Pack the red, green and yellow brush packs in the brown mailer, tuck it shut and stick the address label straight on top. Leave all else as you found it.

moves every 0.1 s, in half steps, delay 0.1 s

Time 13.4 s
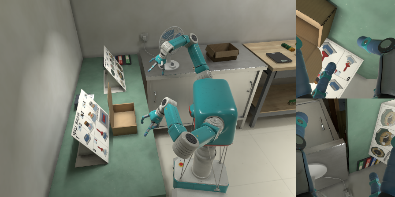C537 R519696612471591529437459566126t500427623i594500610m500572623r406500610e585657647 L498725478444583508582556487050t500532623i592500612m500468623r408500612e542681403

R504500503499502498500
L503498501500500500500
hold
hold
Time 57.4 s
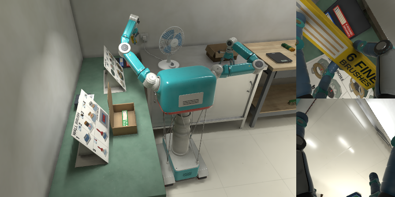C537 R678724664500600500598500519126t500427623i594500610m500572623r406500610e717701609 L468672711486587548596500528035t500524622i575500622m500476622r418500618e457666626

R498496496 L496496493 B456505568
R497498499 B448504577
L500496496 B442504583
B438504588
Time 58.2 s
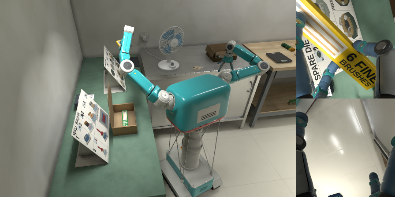C537 R669724646500600500588500548126t500427623i594500610m500572623r406500610e722701607 L454671628473586542583499555035t500524622i575500622m500476622r418500618e470666542

B448505582
B456506575
B466506566
L500498504 B476507556
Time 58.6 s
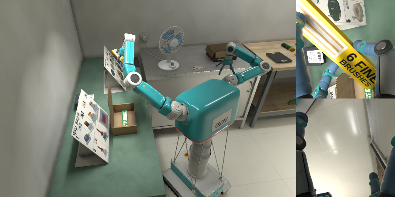C537 R665724638500600500580500560126t500427623i594500610m500572623r406500610e723701607 L455671590467586538575499567035t500524622i575500622m500476622r418500618e481666509

B487507545
R501498502
L496500502
R503498501 L500500504
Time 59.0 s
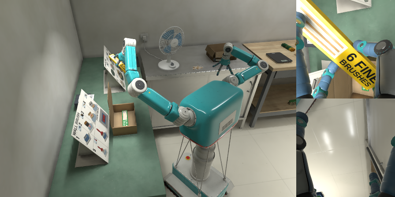C537 R658724639500600500575500566126t500427623i594500610m500572623r406500610e718701613 L453671574464587535569499573035t500524622i575500622m500476622r418500618e485666497

L508494502
hold
hold
hold
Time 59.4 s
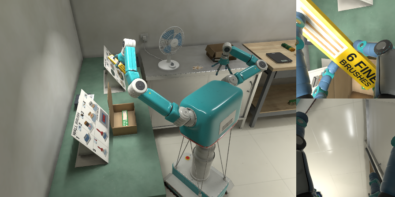C537 R658724639500600500575500567126t500427623i594500610m500572623r406500610e718701613 L453671574464587535568499573035t500524622i575500622m500476622r418500618e485666498

R502498499 L501498497
hold
hold
L503506489497504499500 B500500500
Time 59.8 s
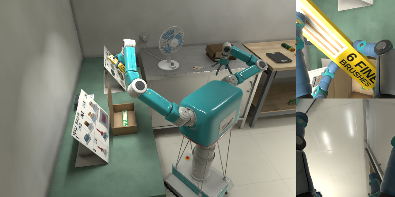C537 R658724639500600500575500567126t500427623i594500610m500572623r406500610e718701613 L453671574464587535568499573035t500524622i575500622m500476622r418500618e485666497

L506518477495508498500
L507534458492514498500
L508552448489520497500
L510562438488524495500t500489495m500514494
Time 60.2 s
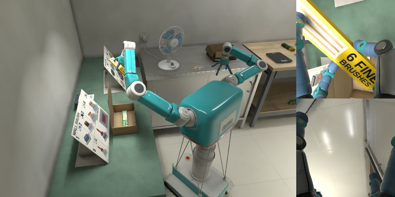C537 R658724639500600500575500567126t500427623i594500610m500572623r406500610e718701613 L454677567467589533574502567035t500524622i575500622m500476622r418500618e481671488

L514564429486526496500t500487494m500517493
L516566428486528496500t500486494m500519492
L512566430485528494500t500485493m500520491
L512568430485526494500
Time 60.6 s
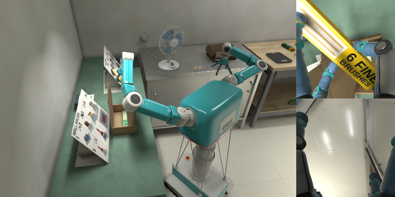C537 R658724639500600500575500567126t500427623i594500610m500572623r406500610e718701613 L457692553476592530586505551034t500524622i575500622m500476622r418500618e478678472

L512568430485526494500
L512568430484528495500t500487494m500518492e511520433
L509570432484528495500t500486494m500520491
L503574439486524496500t500487494m500518492
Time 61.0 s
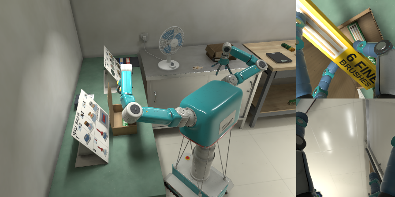C537 R658724639500600500575500567126t500427623i594500610m500572623r406500610e718701613 L459708537485596523595507531034t500524622i575500622m500476622r418500618e480683457

L497580445488520495500t500489495m500516493
L493578454491518496500t500490496m500513495
L493570463492516498500
L493550474493512499500
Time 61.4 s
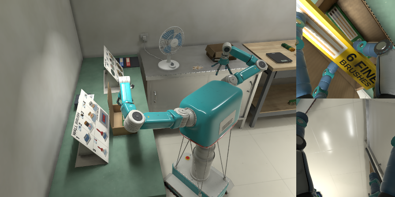C537 R658724639500600500575500567126t500427623i594500610m500572623r406500610e718701613 L459725526492598517599506516034t500524622i575500622m500476623r418500618e482687448

L495532482496508500500
L498514492
hold
hold
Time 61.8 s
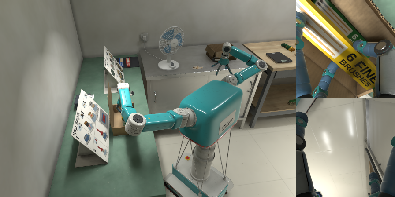C537 R658724639500600500575500567126t500427623i594500610m500572623r406500610e718701613 L458731523492599515599506511035t500524622i575500622m500476623r418500618e483688446

hold
hold
L502510499
L502528499
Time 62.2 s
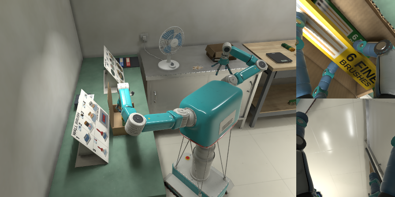C537 R658724639500600500575500567126t500427623i594500610m500572623r406500610e718701613 L458731523492599515599506511035t500524622i575500622m500476623r418500618e483688446

L501550497
L499564498
L500560500
L502546499
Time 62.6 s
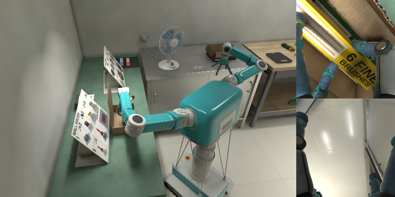C537 R658724639500600500575500567126t500427623i594500610m500572623r406500610e718701613 L458743523493599514599506511035t500524622i575500622m500476623r418500618e483690446

L502532499
L500522500t500492497m500510496r503500502
L500512500t500497499m500504499r501500501
Lt500501500m500499500r501500500
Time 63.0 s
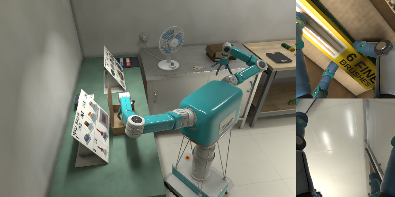C537 R658724639500600500575500567126t500427623i594500610m500572623r406500610e718701613 L458750523493599515599506511035t500524622i575500622m500476623r417500618e482691446

Lt500502500m500498500r501500500
Lt500503500m500497500
Lt500504500m500496500
Lt500505500i510500495m500495500r494500497
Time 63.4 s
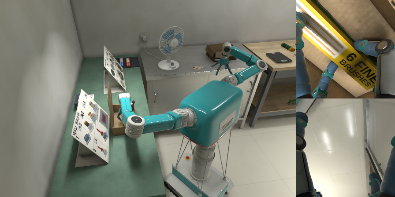C537 R658724639500600500575500567126t500427623i594500610m500572623r406500610e718701613 L458750523493599515599506511041t500527623i575500622m500473623r417500617e482691446

Li514500492r489500493
Li516500491
Li512500492r492500494
Li509500493
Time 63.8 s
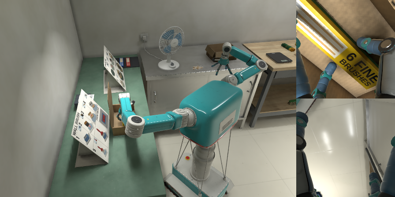C537 R658724639500600500575500567126t500427623i594500610m500572623r406500610e718701613 L458750523493599515599506511049t500531623i589500614m500469623r408500612e482691446

hold
Lr499500499
hold
Li501500499
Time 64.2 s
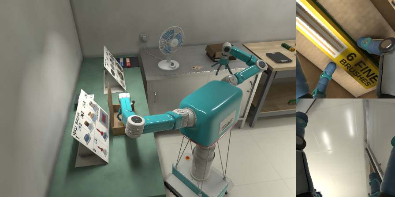C537 R658724639500600500575500567126t500427623i594500610m500572623r406500610e718701613 L458750523493599515599506511049t500531623i595500609m500469623r404500609e482691446

L502494499
L502482499
L502464499
L500436500
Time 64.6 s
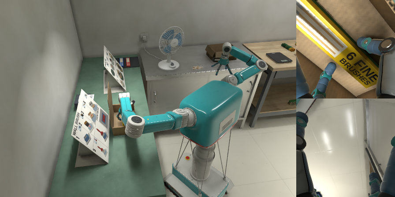C537 R658724639500600500575500567126t500427623i594500610m500572623r406500610e718701613 L458748523493599515599506511049t500531623i596500609m500469623r404500609e483691445

L500412500
L505400509502494499500
L508396523504490500500e494478523
L509398538508484502500
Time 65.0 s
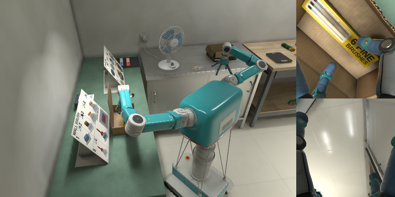C537 R658724639500600500575500567126t500427623i594500610m500572623r406500610e718701613 L459730524492598516599506514049t500531623i596500609m500469623r404500609e482687448

L511402551511480503500
L507412560514476504500
L502416567515472506500
L499420573515472506500
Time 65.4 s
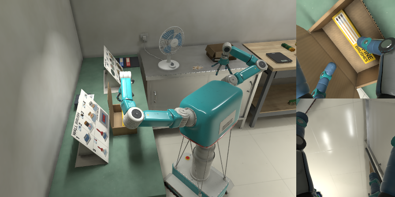C537 R658724639500600500575500567126t500427623i594500610m500572623r406500610e718701613 L460710536486597522595506530049t500531623i596500609m500469623r404500609e479683460

L496424577516472505500
L494426576516472505500
L492424577516472505500
L494424578515472506500
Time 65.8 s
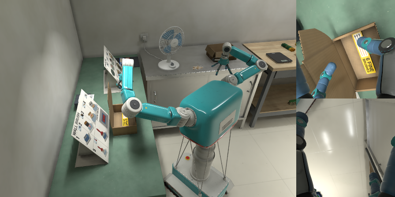C537 R658724639500600500575500567126t500427623i594500610m500572623r406500610e718701613 L459693553477593529586505550050t500531623i596500609m500469623r404500609e478677477

L496424577515472506500e518460579
L494428574515472506500e525460575
L494434565515474506500
L497452549511482503500
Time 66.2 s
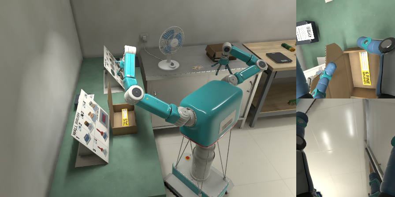C537 R658724639500600500575500567126t500427623i594500610m500572623r406500610e718701613 L457678570468589533574502568050t500531623i596500609m500469623r404500609e483669494

L498468530506488503500
L498482513504494503500
hold
hold
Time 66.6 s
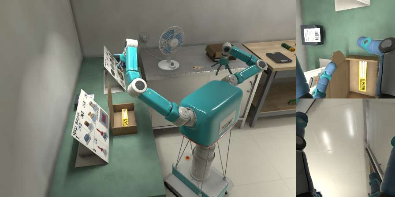C537 R658724640500600500575500567126t500427623i594500610m500572623r406500610e718701613 L456672576464587534568500573050t500531623i596500609m500469623r404500609e485667499

L502498499
hold
B505500495
B514500487
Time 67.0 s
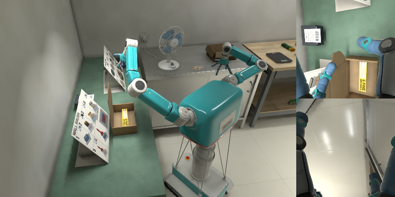C537 R658724640500600500575500567126t500427623i594500610m500572623r406500610e718701613 L456672576463587534568500573050t500531623i596500609m500469623r404500609e484667499

B523499476
L498502505 B532499465
R502498499 L502498504 B541498458
L500498504 B549497452
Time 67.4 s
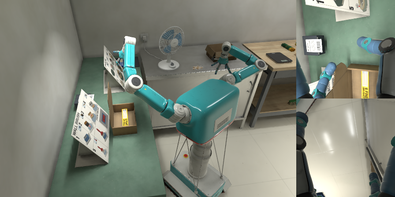C537 R659724644500600500579500561126t500427623i594500610m500572623r406500610e716701614 L453672595466587537573500568050t500531623i596500609m500469623r404500609e474667520

B556495446
B562494442
B566492443
B568491446
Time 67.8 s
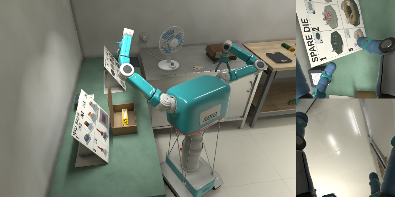C537 R664724652500600500589500546126t500427623i594500610m500572623r406500610e715701611 L453672641473587542584500554050t500531623i596500609m500469623r404500609e460667566

B570490452
B569489457
B566489458
R502498499 B562488463
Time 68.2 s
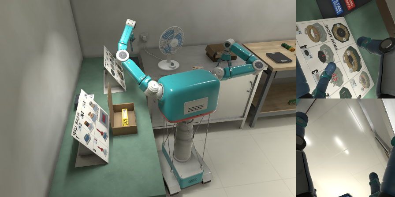C537 R670724662500600500596500527126t500427623i594500610m500572623r406500610e712701612 L461673694482587546593500536050t500531623i596500609m500469623r404500609e453667618

B557487469
B550486474
B542485481
B534484489
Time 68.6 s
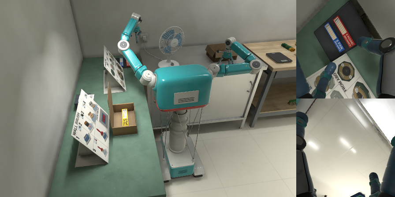C537 R676724670500600500599500512126t500427623i594500610m500572623r406500610e710701614 L474673734490587549598500521050t500531623i596500609m500469623r404500609e454667657

R499498498 L498494492 B526483497
B516482506
R500496496 B507481515
hold
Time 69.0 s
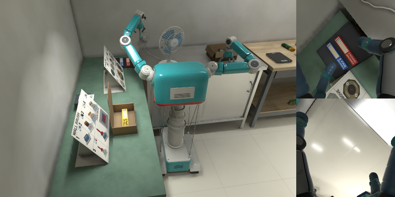C537 R678724675500600500600500507126t500427623i594500610m500572623r406500610e709701618 L480673749492587549599500516050t500531623i596500609m500469623r404500609e454667669

hold
hold
hold
hold
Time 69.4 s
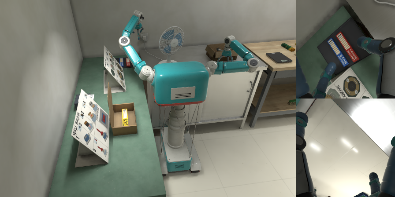C537 R676724677500600500600500509126t500427623i594500610m500572623r406500610e709701620 L476672746491587549598500519050t500531623i596500609m500469623r404500609e454667666

hold
hold
L498512501500498500500 B500500500
L497530504497496499500
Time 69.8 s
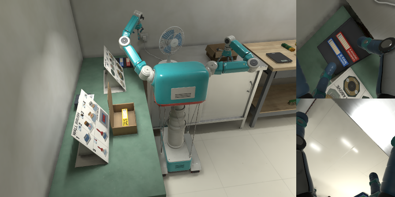C537 R676724677500600500600500509126t500427623i594500610m500572623r406500610e709701620 L476673746491587549598500519050t500531623i596500609m500469623r404500609e453667666

L493558508496492497500
L491578512495488498500
L490594515495486498500
L490598515495484498500
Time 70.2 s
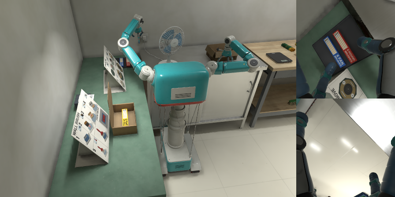C537 R676724677500600500600500510126t500427623i594500610m500572623r406500610e709701620 L475687748488588546597500526050t500531623i596500609m500469623r404500609e449674668

L490600515494484497500e481538506
L488602516494486497500e486532508
L490602515494486497500
L490600515494486497500
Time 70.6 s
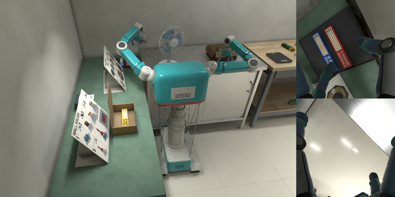C537 R676724677500600500600500509126t500427623i594500610m500572623r406500610e709701620 L472710751485590540593499537050t500531623i596500609m500469623r404500609e445682670

L491600516495486498500
L491598516495486498500
L492590511495488498500
L494580506
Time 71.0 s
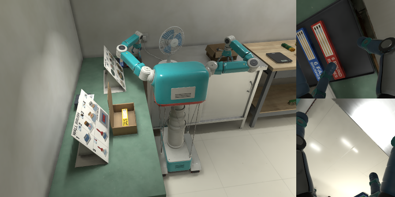C537 R676724677500600500600500509126t500427623i594500610m500572623r406500610e709701620 L470732754482592534589500546050t500531623i596500609m500469623r404500609e445691673

L498566501e496522505
L500556500
L501542497
L497532499
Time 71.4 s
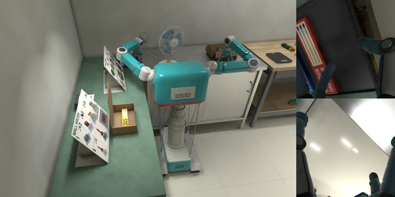C537 R676724677500600500600500509126t500427623i594500610m500572623r406500610e709701620 L470746755482593533588500547050t500531623i596500609m500469623r404500609e444696674

L488518502
L479508507
L465500512
L453496519
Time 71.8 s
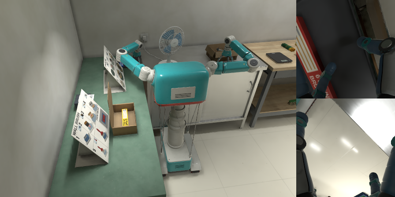C537 R676724677500600500600500509126t500427623i594500610m500572623r406500610e709701620 L466750756482593533588500547050t500531623i596500609m500469623r403500608e443698674

L446496522
L446496522
L448496521
L450496520
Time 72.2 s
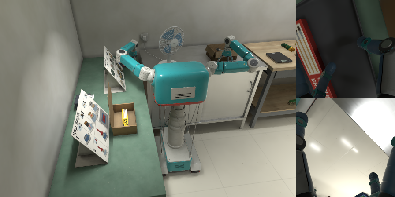C537 R676724677500600500600500509126t500427623i594500610m500572623r406500610e709701620 L455750761482593533588500548050t500531623i596500609m500469623r403500608e443700674

L458498518r501500501
L466496514
L485484506
L499472498r502500502
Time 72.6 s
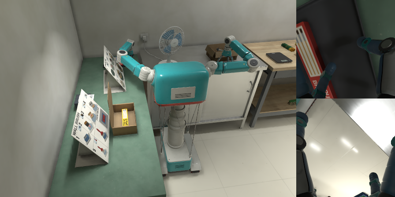C537 R676724677500600500600500509126t500427623i594500610m500572623r406500610e709701620 L447750764482593533588500547050t500531623i596500609m500469623r403500608e444701676

L500464491497504499500r501500501
L487464484493510499500
L466476480488518499500e495482491
L450488475484524500500r499500499e494492494
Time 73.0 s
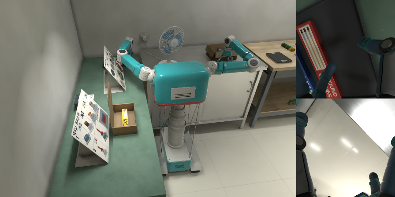C537 R676724677500600500600500509126t500427623i594500610m500572623r406500610e709701620 L445743762484594530590501543050t500531623i596500609m500469623r404500609e444697674

L444494471481526499500e496500497
L442496472481528499500
L444494476481526499500
L452496478484524500500
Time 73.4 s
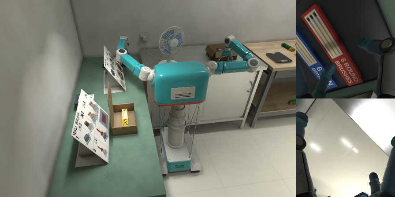C537 R676724677500600500600500510126t500427623i594500610m500572623r406500610e709701620 L433743757490598519597505524050t500531623i596500609m500469623r403500608e444698675

L466496484488518499500
L477496487493512499500
hold
L498498496
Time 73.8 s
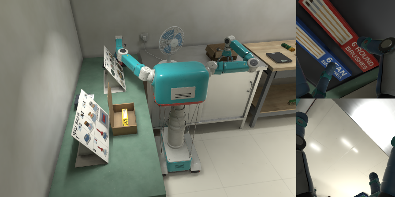C537 R676724677500600500600500510126t500427623i594500610m500572623r406500610e709701620 L426742753494599513599505511050t500531623i596500609m500469623r403500608e446698676

hold
hold
L501512497498504501500
L503528496496508500500
